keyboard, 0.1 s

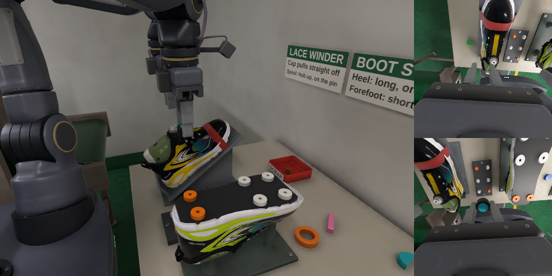R -48 189 453, 0 100 0, 33 0 -94, 31. L -100 186 616, 3 100 1, 33 -1 -94, 28. Base. Camera 1247, -1 43 90, 100 2 0

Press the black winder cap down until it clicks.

R> a7 f1 w21 x31 L> a5 r7 w23 l2
